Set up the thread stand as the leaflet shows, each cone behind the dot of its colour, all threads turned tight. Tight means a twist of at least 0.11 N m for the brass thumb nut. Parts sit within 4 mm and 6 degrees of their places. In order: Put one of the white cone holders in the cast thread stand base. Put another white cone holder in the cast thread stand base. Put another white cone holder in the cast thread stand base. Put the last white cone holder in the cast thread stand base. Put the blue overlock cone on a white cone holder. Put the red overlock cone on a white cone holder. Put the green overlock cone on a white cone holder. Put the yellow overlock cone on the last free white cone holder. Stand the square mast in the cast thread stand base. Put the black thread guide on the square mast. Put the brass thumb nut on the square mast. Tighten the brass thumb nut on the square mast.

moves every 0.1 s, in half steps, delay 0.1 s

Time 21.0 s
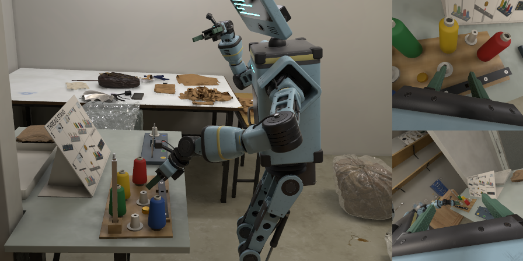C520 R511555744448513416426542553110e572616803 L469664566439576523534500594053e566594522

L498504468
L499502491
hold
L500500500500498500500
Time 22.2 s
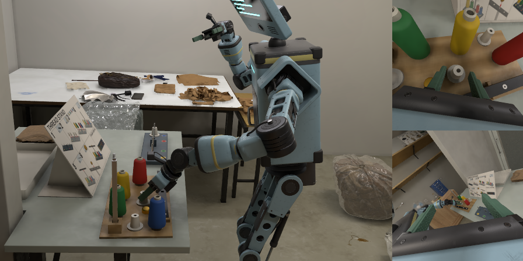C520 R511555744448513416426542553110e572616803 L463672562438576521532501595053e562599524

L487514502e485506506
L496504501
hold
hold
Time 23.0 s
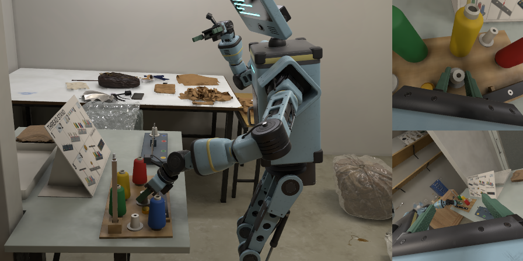C520 R511555744448513416426542553110e572616803 L460675563438576521532501595028e559601525

hold
hold
L500496500
L500480500
L500462500
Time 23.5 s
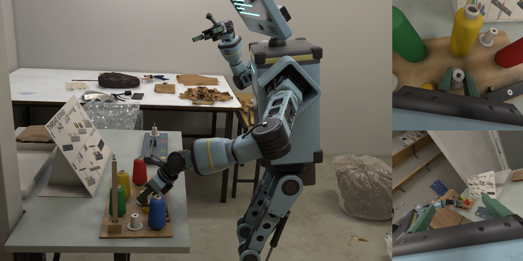C520 R511555744448513416426542553110e572616803 L460674563438576521532501595026e559601525

L501462504
L504470514500502500500
L511478537500506500500
L519480563500508500500
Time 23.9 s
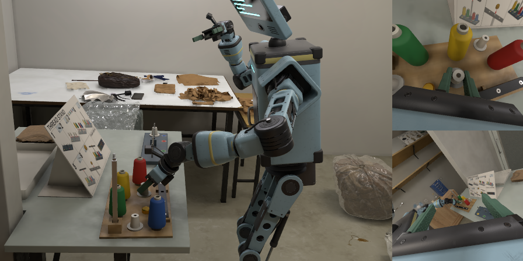C520 R511555744448513416426542553110e572616803 L461667565438576521533501594026e561598524

L527482586500510500500
L529482598500512500500
L529482604502512501500
L527482605503510499500
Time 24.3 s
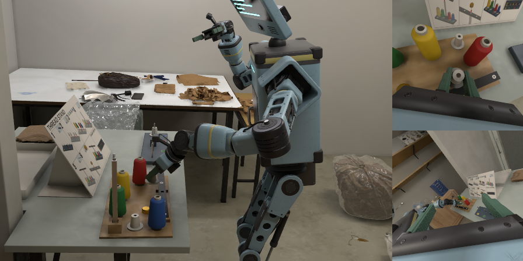C520 R511555744448513416426542553110e572616803 L467663584440576526541501591026e559600525

L522484606501512498500
L518482607500512500500e453532529
L515484608500512500500e446534535
L512486607500512500500e443540545
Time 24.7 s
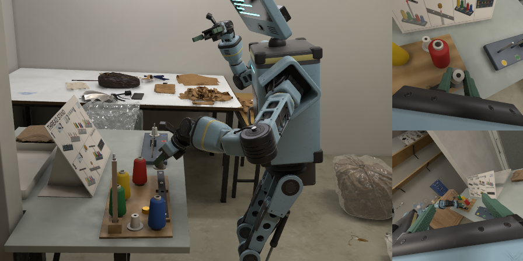C520 R511555744448513416426542553110e572616803 L471659608443576531548500588026e551607530

L507486607500512500500e440542554
L503486608500510500500e436540561
L498488609500510500500e435538569
L496490608500512500500e438534574
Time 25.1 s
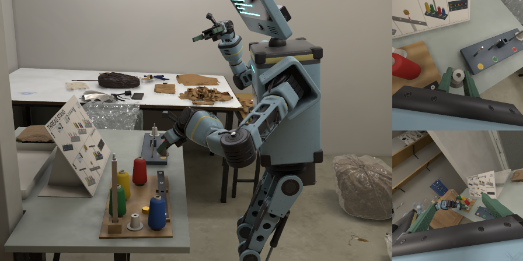C520 R511555744448513416426542553110e572616803 L472656631446576536555500583026e538615541

L496488608502512501500e441526578
L496490608502512501500e442522582
L493488607500510500500e446516588
L493488607500510500500e451512591
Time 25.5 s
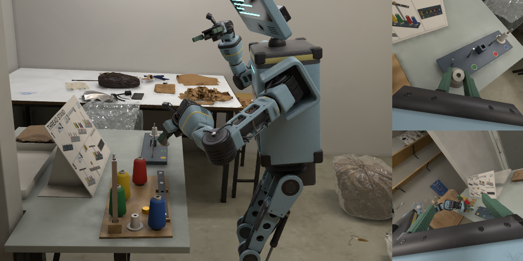C520 R511555744448513416426542553110e572616803 L471654655449576541563500578026e525622558

L492488609500512500500e456506591
L493494607500512500500e461502593
L491490606501512503500
L490488602501510503500
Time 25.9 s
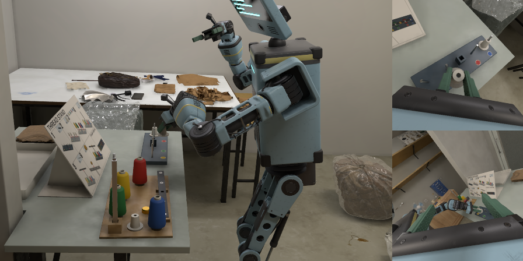C520 R511555744448513416426542553110e572616803 L468652679453576545569500572026e514623578

L492494584500508500500
L493494559500506500500
L497496528
L499498508
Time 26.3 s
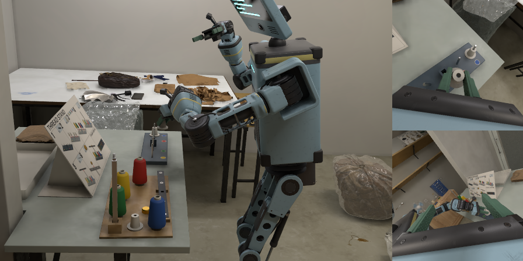C520 R511555744448513416426542553110e572616803 L467650695455576547573500568026e510622595

hold
hold
L482502517
L465502537
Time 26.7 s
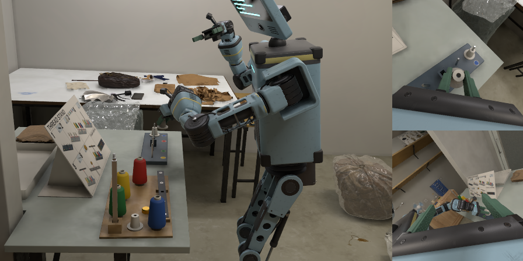C520 R511555744448513416426542553110e572616803 L466650696455576548573500568026e510622596

L455500548499500497500
L455500546
L469506532
L484512516
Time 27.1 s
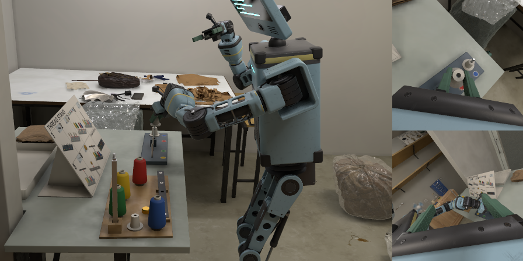C520 R511555744447513416426542553110e572616803 L457651706456577547573500568026e508619607

L494516504
L499518502
L500518500
L500520500
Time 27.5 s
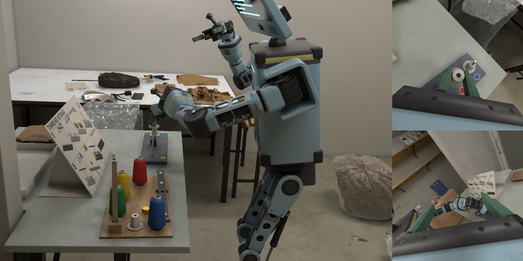C520 R511555744448513416426542553110e572616803 L456655707456576547573500568026e509619610

L500526500
L501532498
L501540498
L500548500
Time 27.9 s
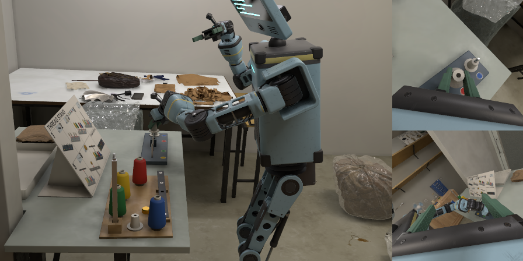C520 R511555744448513416426542553110e572616803 L456661707456576547573500568026e510622610

L500548500
L500542500
L500532500
L501522498
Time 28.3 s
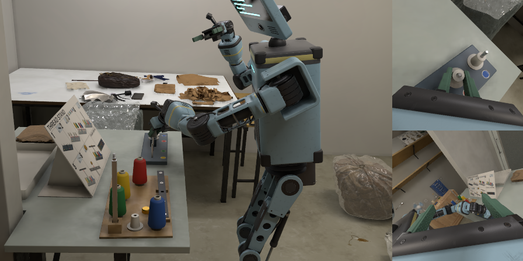C520 R511555744448513416426542553110e572616803 L456670707456576547573500568026e512626611

L500510500
hold
hold
L500502500500500500518
hold
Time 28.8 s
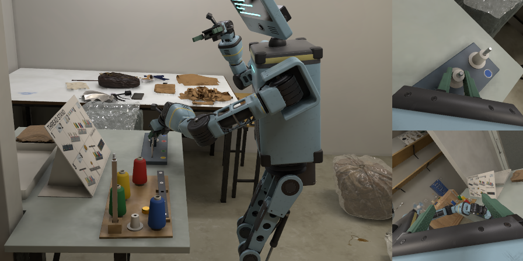C520 R511555744448513416426542553110e572616803 L456672707456576547573500568026e513627611

hold
L500498500
hold
hold
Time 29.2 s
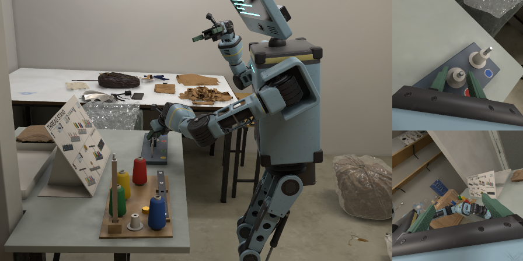C520 R511555744448513416426542553110e572616803 L456673707456576547573500568044e513627611

hold
L509484490500500500508
L519466479
L521458473
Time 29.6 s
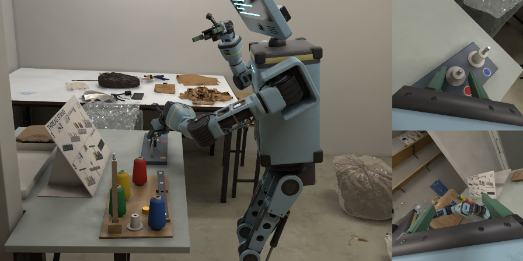C520 R511555744448513416426542553110e572616803 L457670705456576547573500568052e513627610

L523460474
L523458474499504497500
L526456466497508497500
L526454445494516494500e486466441
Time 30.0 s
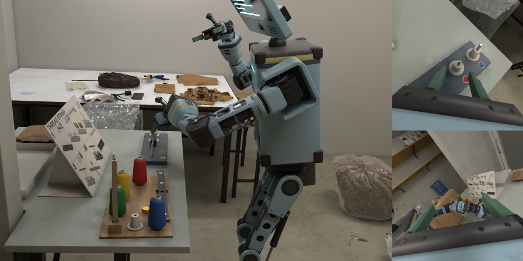C520 R511555744448513416426542553110e572616803 L462660699457577548574500567052e512625602

L525454424488526492500e485456424
L518456407486530491500
L512464399487530489500
L505468394486530491500
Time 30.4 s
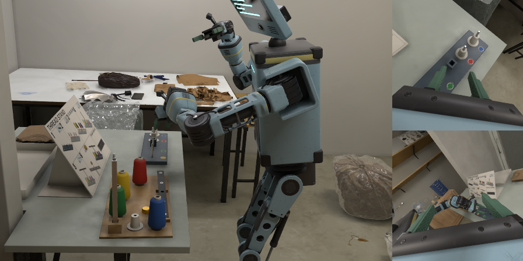C520 R511555744448513416426542553110e572616803 L467651682470583548585501552052e509618587

L502474391486530491500
L500480391485530493500
L496482389487530494500
L494484389485530493500
